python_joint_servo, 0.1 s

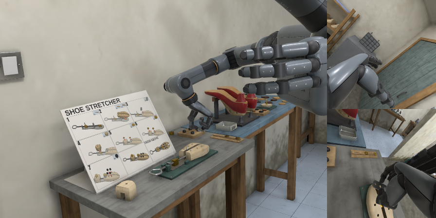R joints 32 79 -46 106 -90 103 31, 369 -321 95, 15 -6 -99, -99 -6 -15, 7, tips 17 29 107, 25 61 109, 6 45 65, -13 42 58. L joints 132 20 108 144 -45 -112 -35, 375 424 429, 88 -48 -5, -48 -88 1, 96, tips 17 13 122, 29 -106 123, 6 -107 125, -18 -107 121. Torso joints 690. Base. Camera 532 894 465, -1 -98 -22, -100 3 -6
right.servo_j([0.553, 1.385, -0.811, 1.851, -1.573, 1.801, 0.539])
right.gripper.move(0.007)
right.move_thumb(0.017, 0.029, 0.107)
right.move_index(0.025, 0.061, 0.109)
right.move_middle(0.006, 0.045, 0.065)
right.move_ring(-0.013, 0.042, 0.058)
left.servo_j([2.296, 0.345, 1.878, 2.509, -0.792, -1.948, -0.615])
left.gripper.move(0.096)
left.move_thumb(0.017, 0.013, 0.122)
left.move_index(0.029, -0.106, 0.123)
left.move_middle(0.006, -0.107, 0.125)
left.move_ring(-0.018, -0.107, 0.121)
torso.move(0.690)
base.move(0.000, 0.000, 0.000)

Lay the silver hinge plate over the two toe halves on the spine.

right.servo_j([0.826, 1.193, -1.055, 1.740, -1.616, 1.891, 0.436])
right.gripper.move(0.000)
right.move_thumb(0.018, 0.032, 0.106)
right.move_index(0.025, 0.058, 0.108)
left.servo_j([2.295, 0.349, 1.878, 2.508, -0.792, -1.951, -0.616])
